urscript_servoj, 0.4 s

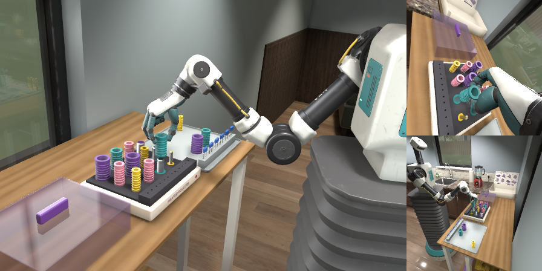R joints 31 -3 102 14 -99 -21, 546 -165 159, 0 0 -100, 88 47 0, 28, tips 15 26 124, 24 69 125, 6 68 125, -10 43 56, -22 42 51. Torso joints 459. Base. Camera 352 794 601, 7 -91 -40, -99 -11 7
servoj([0.5420, -0.0515, 1.7814, 0.2391, -1.7300, -0.3693])
rq_move(181)
set_thumb([0.015, 0.026, 0.124])
set_index([0.024, 0.069, 0.125])
set_middle([0.006, 0.068, 0.125])
set_ring([-0.010, 0.043, 0.056])
set_little([-0.022, 0.042, 0.051])
set_torso([0.459])
set_base([0.000, 0.000, 0.0000])

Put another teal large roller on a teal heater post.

servoj([0.5180, -0.0494, 1.7608, 0.2400, -1.6868, -0.3805])
rq_move(220)
set_thumb([0.015, 0.037, 0.121])
set_index([0.024, 0.066, 0.124])
set_middle([0.006, 0.062, 0.123])
set_ring([-0.010, 0.044, 0.055])
set_base([0.000, 0.000, 0.0001])
